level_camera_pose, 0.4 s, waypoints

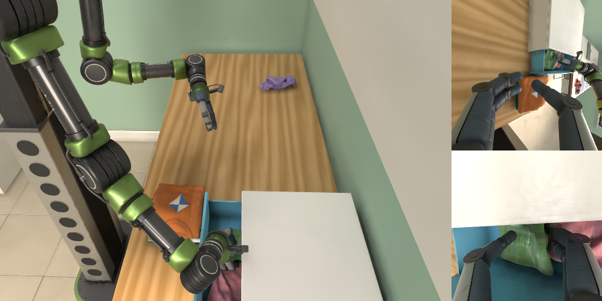R 11 919 559, 35 84 40, -2 44 -90, 33, tips 0 -26 145, 12 25 146, -12 24 146. L -63 749 948, 28 73 -63, -9 -63 -77, 15, tips 0 16 145, 12 -16 147, -12 -15 146. Base. Camera 1765, -1 67 74, 100 1 0
R503730390535584540498544410033t500500500i500500500m500500500 L484687487528573437491437423015t500500500i500500500m500500500 B500500500

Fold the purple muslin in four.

R504728387536585538498541409045t500494501i500506500m500506500
